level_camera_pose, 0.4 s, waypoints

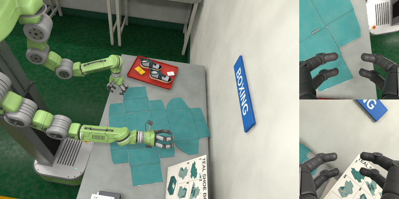R 185 941 452, 100 2 -1, 0 -70 -72, 44, tips 18 -30 130, 18 30 130, -18 30 130, -18 -30 130. L -140 1125 880, 1 99 -14, -94 6 34, 44, tips 18 30 130, 18 -30 130, -18 -30 131, -18 29 130. Base. Camera 2014, 6 80 59, 100 -7 0
R546735363600502499500430428044t500500500i500500500m500500500r500500500 L465781470501599486406506534044t500500500i500500500m500500500r500500500 B500500500

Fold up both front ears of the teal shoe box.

R544745372596517521524410463044t500501500 L465784467501599484414509551044t500499500i500499500m500500499r500501500
